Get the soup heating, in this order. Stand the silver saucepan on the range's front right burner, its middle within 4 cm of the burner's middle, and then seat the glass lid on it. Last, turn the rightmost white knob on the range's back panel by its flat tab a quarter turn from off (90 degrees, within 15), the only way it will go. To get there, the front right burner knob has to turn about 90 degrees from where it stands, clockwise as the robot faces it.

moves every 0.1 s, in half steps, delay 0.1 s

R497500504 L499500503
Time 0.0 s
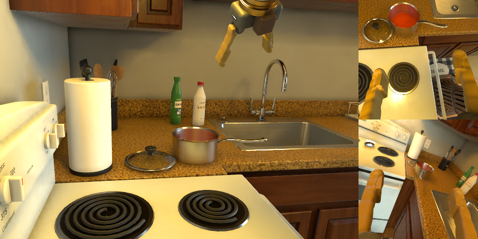C515 R681528464400507500499486599100e794494432 L535503409504573568592471525100e595436404

L497502504
L495506507497500499500
L490516515493500499500e494498494
L483530523487500501500e493500499
L475544533481500504500e490504503
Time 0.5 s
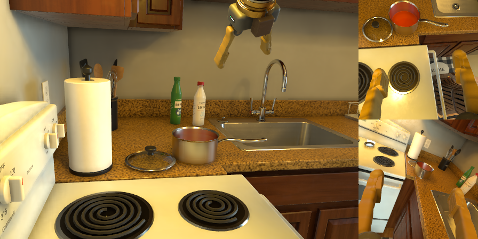C515 R681528464400507500499486599100e794494432 L533505410505575566592472526100e594437405

L469558543477500504500e487508510
L465570552473500506500e486512515
L462582563472498507500e484514521
L461590573469498511500e484518525
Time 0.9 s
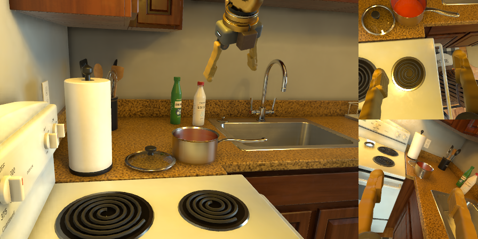C515 R681528464400507500499486599100e794494432 L528517418503584554593478529100e591440410

L463600585471498514500e483522528
L467608597471498518500e484526532
L476612608474498519500e485528534
L487616620478498522500e483532535
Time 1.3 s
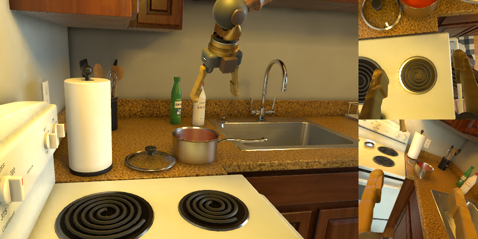C515 R681528464400507500499486599100e794494432 L522535434495592538594492533100e588445417

L500616631485496522500e485534534
L516614638490494524500e486536533
L530608644498492524500e485536531
L545598649507486524500e487534530
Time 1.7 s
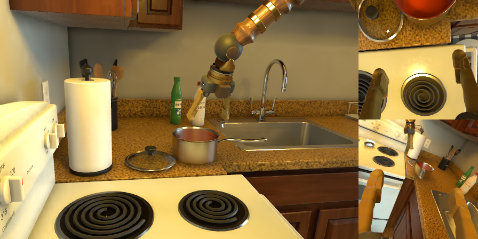C515 R681528464400507500499486599100e794494432 L524556457482594530593507535100e586454425

L550578649516476525500e490532526
L548554643523462524500e494528522
R499502503 L546532626529450523500e495524516
L545516608532442521500e490520510
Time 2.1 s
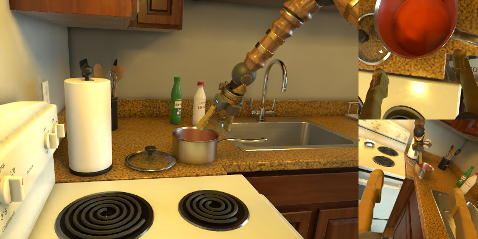C515 R681528464400507500499486599100e794494432 L532568481463586534583514554100e588462433

L547510584530438517500e489518509
L551508558526438513500e488516507
L553508541524440510500e502518512
L557508528521444509500e516520516
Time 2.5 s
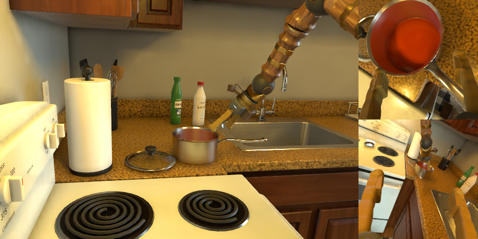C515 R680528464400507500499486599100e794494432 L541569492443577530556509582100e587467436

L559506515517450506500e521516516
L556506505515454506500e519512513
L549504498512460505500e517508509
L542504493506466503500e513506507
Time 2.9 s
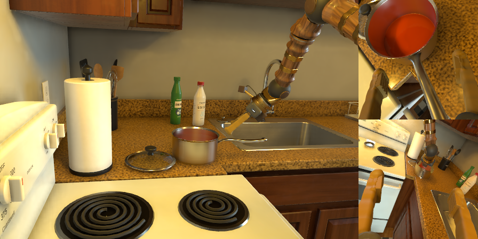C515 R681528464400507500499486599100e794494432 L551570493433572520530502595100e589471439

L535502492504474503500e511502503
L527502494503480501500e508500502
L517502497e506494499
L507502501500494500500e503492498
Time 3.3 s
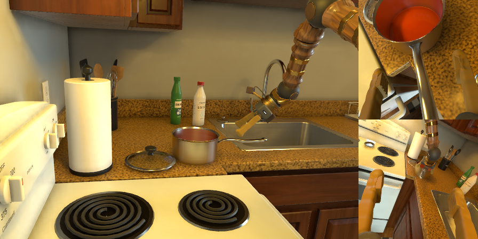C515 R681528464400507500499486599100e794494432 L556571491431571512517500599100e590473441

Le503490496
hold
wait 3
L499500507
hold
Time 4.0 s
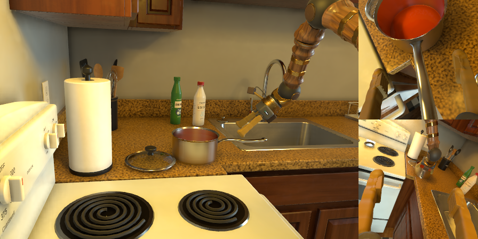C515 R681528464400507500499486599100e794494432 L556571491430571511516500599100e590474441

hold
hold
hold
L487518505500500500483
L474536508500502500460
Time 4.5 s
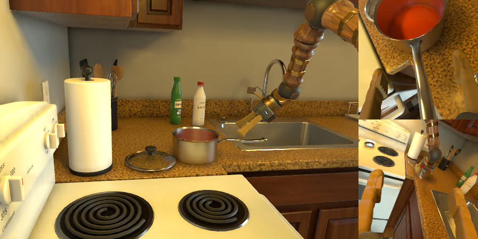C515 R681528464400507500499486599100e794494432 L556571492430571511516500599099e590474441

L459558509500502500460
L453566510500502500460
L458562510
L466548510
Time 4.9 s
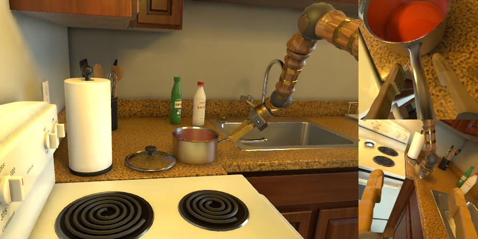C515 R681528464400507500499486599100e794494432 L548581493430571512517500599045e587483444

L481528506
hold
hold
L499500503500500500460
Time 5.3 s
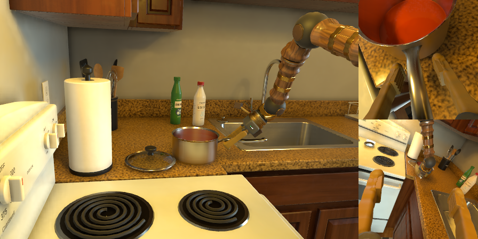C515 R681528464400507500499486599100e794494432 L546585493430571512517500598045e586486444

L499500503500500500460
L498502505500500500460
L498502505500500500467
hold
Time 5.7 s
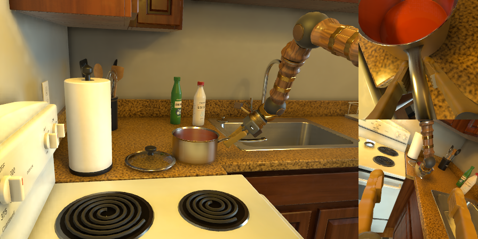C515 R681528464400507500499486599100e794494432 L546585493431571512517500598012e586486444

hold
hold
hold
hold
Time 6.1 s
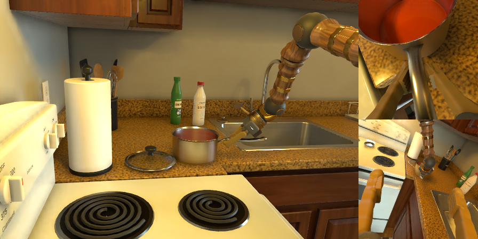C515 R681528464400507500499486599100e794494432 L546585493430571512517500598010e586486444

hold
L499498503
L499496503
hold
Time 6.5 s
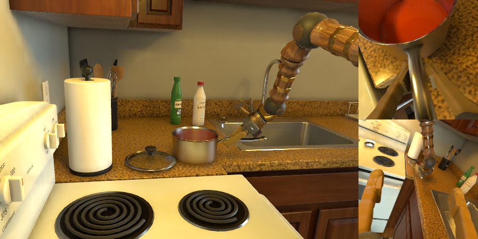C515 R681528464400507500499486599100e794494432 L546585493430571512517500598010e586486444

hold
hold
L501482502
L502464499
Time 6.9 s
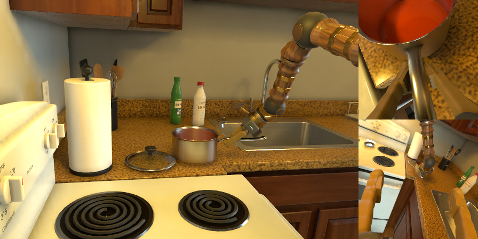C515 R680528464400507500499486599100e794494432 L546584493431571512517500598010e586485444

L503442489500498504500
L502428476501496511500
L504426450502490515500
L508428424502482515500
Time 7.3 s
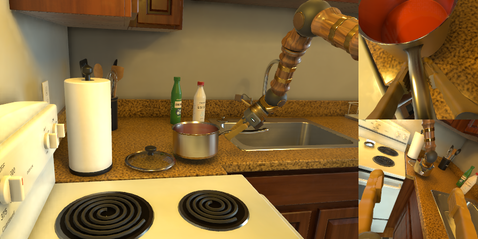C515 R680528464400507500499486599100e795494431 L546575489430571511515500599010e585475440

L509446403501472513500
L508462392500466512500
L510480387498462508500
L510488384499462507500
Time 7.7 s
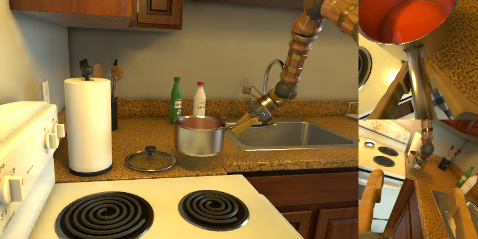C515 R680528464400507500499486599100e794494432 L548568471428569498497500600010e586466435

L509494382499460507500e513470483
L511496381498460508500e513474486
L510500379497460506500e509482488
L511506381497462506500
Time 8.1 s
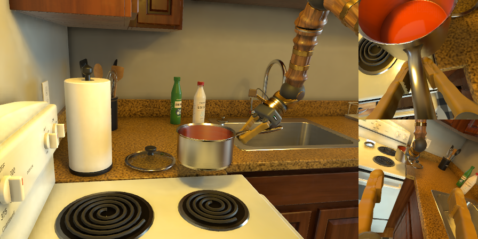C515 R680528464400507500499486599100e794494432 L550568450430569481473500596010e586462432

L512514387497466506500
L511522397495472507500e533504514
L510526412495482507500e592512533
L508526429495490507500e641524547
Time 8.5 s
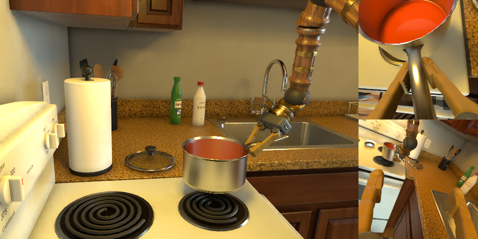C515 R680528464400507500499486599100e794494432 L551572431436570469456500590010e588461433

L506520450e646534544
L505514468e624542536
L502506483e583534522
L501500493496500509500e553522512
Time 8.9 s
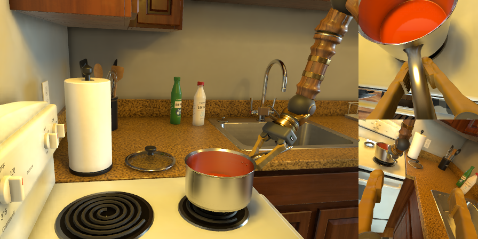C515 R680528464400507500499486599100e794494432 L552576424436569467455500589010e607466439

hold
hold
hold
L497504502
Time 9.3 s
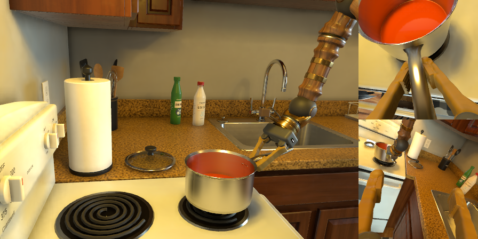C515 R680528464400507500499486599100e794494432 L552576424435569467455500589010e608467439

L493516504e525532516
L490520503e531540519
L493520504e533540518
L495516503e534536515
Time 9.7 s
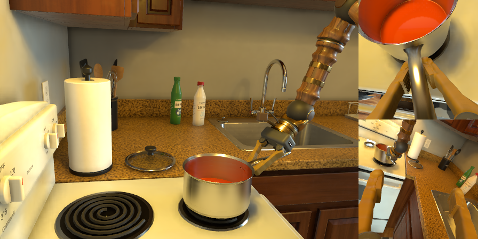C515 R680528464400507500499486599100e794494432 L551580424435569467454500589010e610471442

L499514503e530534513
L499506503e530524508
Le525516504
hold
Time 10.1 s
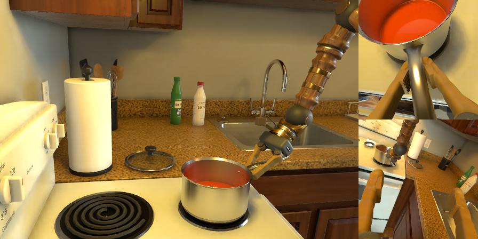C515 R681528464400507500499486599100e794494432 L550582424435568467454499589010e612475443

L501496502496500505500
hold
L499500503497500504535
hold
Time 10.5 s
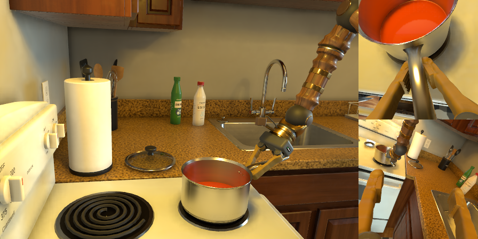C515 R681528464400507500499486599100e794494432 L550582424435568467455499589011e612475443

hold
L502502503497500502500
hold
L500504504
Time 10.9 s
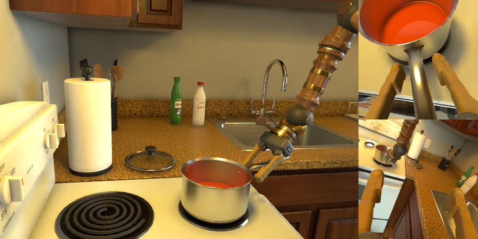C515 R681528464400507500499486599100e794494432 L550582423434567466454500589045e612475444

L500500504
L498482505
L495458507
L481432520
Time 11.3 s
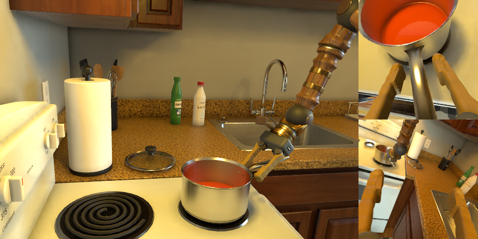C515 R681528464400507500499486599100e794494432 L550579424434567466455500589045e612472442

L465416531500502500503
L442424551500508500503
L421442568500514500507
L406464581498522501500
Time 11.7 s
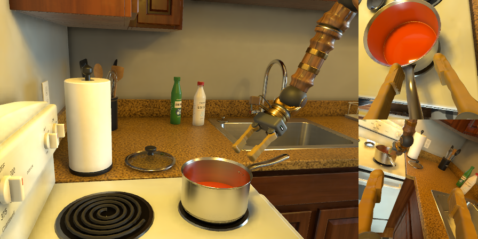C515 R681528464400507500499486599100e794494432 L542566431433567469458500591054e604461436

L399480589498528501507
L397494590501534502500
L397500590501536502508
L399506589501536502500
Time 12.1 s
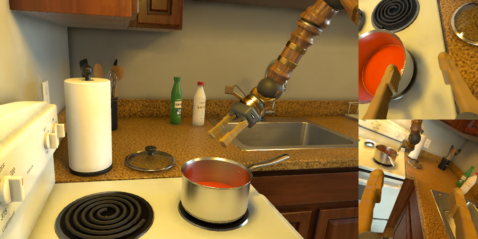C515 R681528464400507500499486599100e794494432 L524564446428567481475500597069e594463436

L400510591501536502507
L400516591500536500500
L400522591500536500504
L400526591502536499500
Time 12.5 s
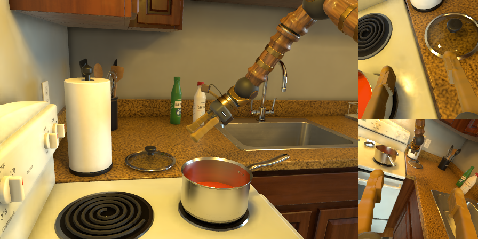C515 R681528464400507500499486599100e794494432 L507566460426567495495501600080e583470437

L402532590503536501500
L408536586503530501500
L418540578501524502500
L436536561
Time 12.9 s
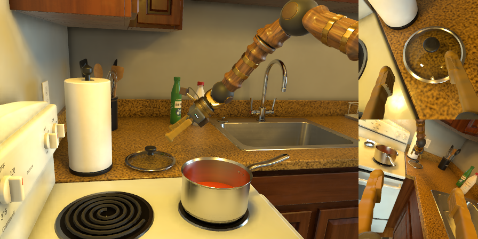C515 R681528464400507500499486599100e794494432 L491572474427567508512501599080e569482436

L452530545
L473518529503504501500
hold
hold
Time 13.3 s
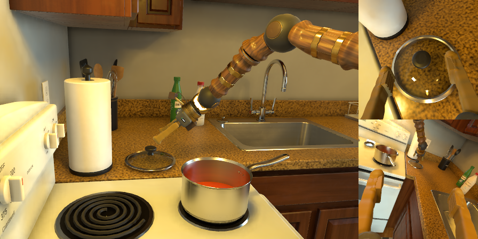C515 R681528464400507500499486599100e794494432 L485576479427567511515500599080e564489435

hold
hold
hold
L498504508
hold
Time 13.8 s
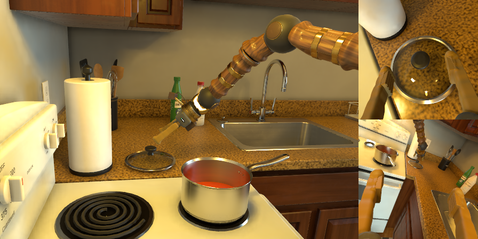C515 R681528464400507500499486599100e794494432 L485576479426567512515500599080e564490435

hold
hold
hold
L486516508500500500494
L472534511500500500486
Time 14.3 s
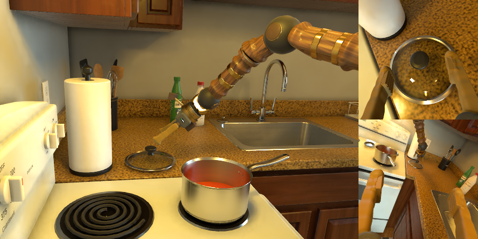C515 R681528464400507500499486599100e794494432 L485576479427567512515500599080e563491435

L457556513
L449564515500500500495
L453558515
L463546512
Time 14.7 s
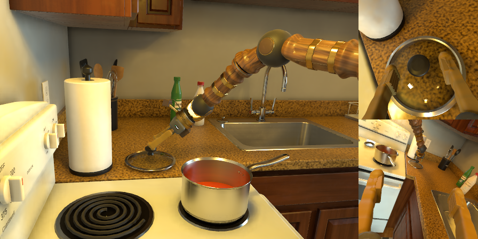C515 R681528464400507500499486599100e794494432 L478585481427567511515500599062e557505433

L478526510500502500500
L488512507
hold
L497502506500500500460
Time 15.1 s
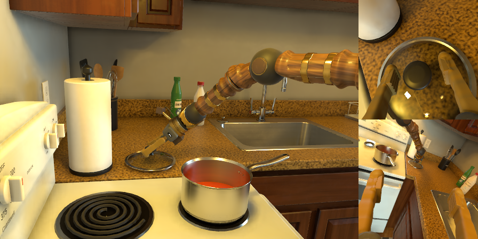C515 R681528464400507500499486599100e794494432 L475589481427567511515500599062e556510432

L497502506500500500460
L497502506500500500460
L497502506500500500460
L497502506500500500490
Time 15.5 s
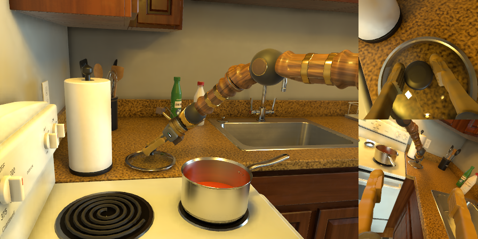C515 R681528464400507500499486599100e794494432 L475589481427567512515500599035e556510432

L497502506500500500490
L497502506500500500490
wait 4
L496482505
L497458504
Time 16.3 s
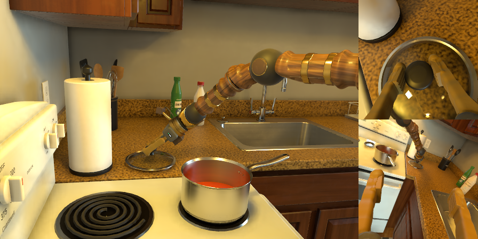C515 R681528464400507500499486599100e794494432 L475589481427567511515500599035e556510432

L502424499
L512400489e513378495
L521390472500496500500e526364492
L530390456500492500500
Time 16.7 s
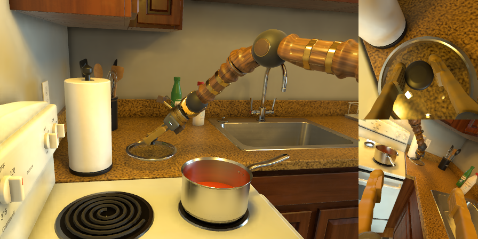C515 R680528464400507500499486599100e794495432 L476574479427567512516499599035e558493431

L541404433498484501500
L550418421498476501500
L557434410498470501500
L562448403497466499500
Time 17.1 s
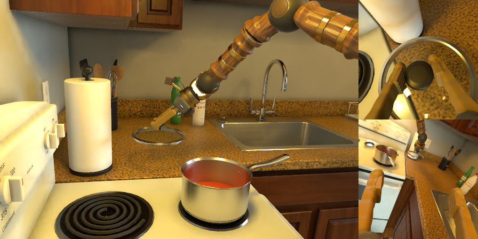C515 R681528464400507499499486599100e794495432 L485560466426567504504499600035e566473429

L567462398497464499500
L567472395499464498500e562430488
L569480394500466500500e564442491
L571488393500466500500
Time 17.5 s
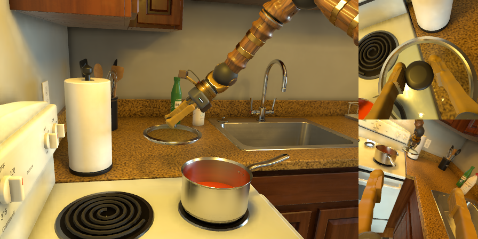C515 R680528464400507499499486599100e794494432 L496554448427567489485499599035e576461427

L573494392498464501500
L573500392497464499500
L571506393497468499500
L570512396497472499500
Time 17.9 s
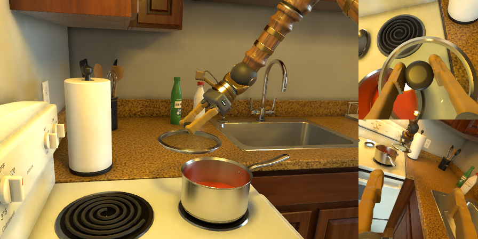C515 R681528464400507500499486599100e794494432 L509554429430567475465499594035e584455426

L567518403498480501500
L561518413500486500500
L549518433499492498500e559510527
L537512452e548514524
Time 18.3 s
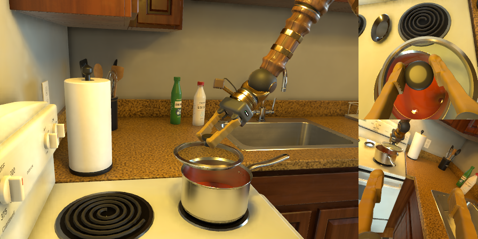C515 R681528464400507500499486599100e794494432 L519557413433567469457499590035e593456430

L520508475e532510516
L508502491e517504506
Le510500501
hold
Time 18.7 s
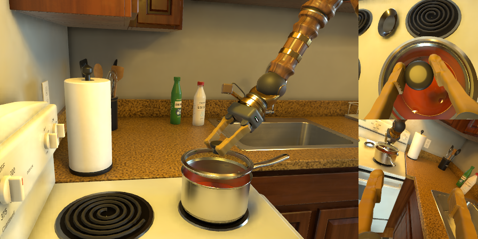C515 R680528464400507500499486599100e794494432 L522559409434567467456500590035e596457432

L500496504
L499498503
L499506498498498505500e571562552
L502516503499500510500e627626587
L506518510500502512500e637646584
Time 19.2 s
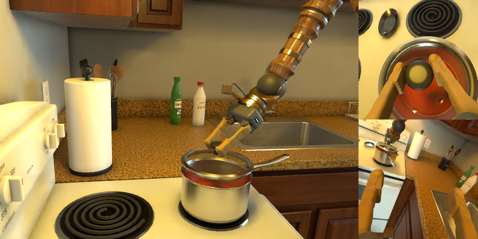C515 R680528464400507500499486599100e794494432 L522560408433566467455500589035e604466439

L508518518
L505518513
L500516509
hold
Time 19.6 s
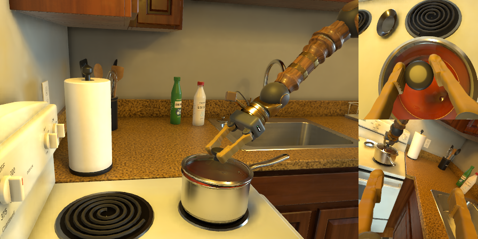C515 R680528464400507500499486599100e794494432 L522564409430564468456498590035e615480445

L503504510
hold
L503502510
hold
